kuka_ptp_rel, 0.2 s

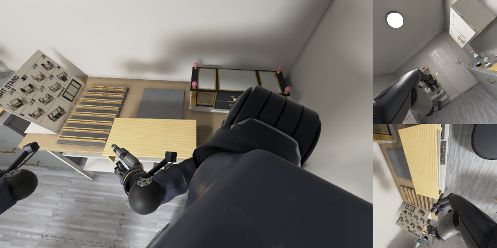R joints 4 25 -60 137 -38 -100 -124, 399 -139 339, 99 -16 3, 0 -14 -99, 30, tips 15 24 124, 24 69 125, 6 69 125, -10 40 66, -21 39 59. L joints 84 18 -121 86 5 -95 124, 686 161 356, 65 36 -67, -59 -32 -74, 30, tips 15 -24 125, 24 -69 126, 6 -69 125, -10 -40 66, -21 -39 60. Torso joints 923. Base. Head -56 55. Camera 90 -60 824, 32 -48 -82, -83 -55 0

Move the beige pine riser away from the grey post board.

R: PTP_REL {A1 -0.05, A2 -0.11, A3 0.00, A4 -0.04, A5 -0.17, A6 -0.18, A7 0.07}
R: GRIP(30.1)
R: SET_index({index_x 0.0, index_y 1.0, index_z 0.0})
R: SET_middle({middle_x 0.0, middle_y 0.9, middle_z -0.1})
L: GRIP(29.4)
